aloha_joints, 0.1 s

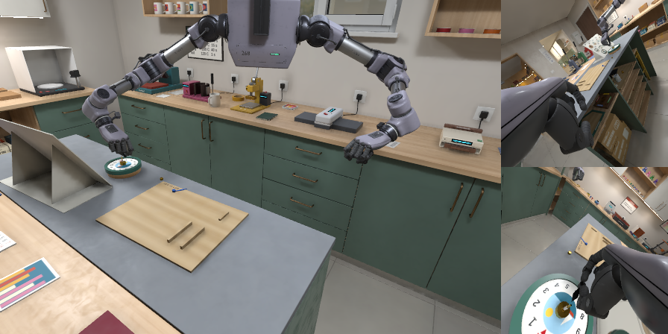R joints -4 58 81 102 -71 -83, 380 -509 964, 5 9 -99, 43 90 10, 1, tips 15 34 109, 22 55 110, 5 45 63, -12 43 56, -28 40 51. L joints -17 67 103 120 -53 -78, 379 381 1023, 14 -31 -94, -40 85 -34, 10, tips 15 -29 108, 22 -64 109, 5 -44 74, -11 -40 66, -27 -38 59. Torso joints 775. Base. Camera 1314 148 1453, -88 -13 -46, -16 99 2
[-0.302, 1.164, 1.804, 2.101, -0.917, -1.370, 0.10, 0.015, -0.029, 0.108, 0.022, -0.064, 0.109, 0.005, -0.044, 0.074, -0.011, -0.040, 0.066, -0.027, -0.038, 0.059, -0.076, 1.015, 1.414, 1.784, -1.242, -1.453, 0.01, 0.015, 0.034, 0.109, 0.022, 0.055, 0.110, 0.005, 0.045, 0.063, -0.012, 0.043, 0.056, -0.028, 0.040, 0.051, 0.775, 0.000, 0.000, 0.000]

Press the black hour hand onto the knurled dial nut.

[-0.302, 1.165, 1.805, 2.100, -0.916, -1.369, 0.10, 0.015, -0.029, 0.108, 0.022, -0.063, 0.109, 0.005, -0.044, 0.074, -0.011, -0.039, 0.066, -0.027, -0.038, 0.059, -0.085, 1.049, 1.348, 1.840, -1.256, -1.513, 0.00, 0.017, 0.042, 0.106, 0.022, 0.049, 0.106, 0.005, 0.045, 0.063, -0.012, 0.043, 0.056, -0.027, 0.040, 0.052, 0.775, 0.000, 0.000, 0.000]
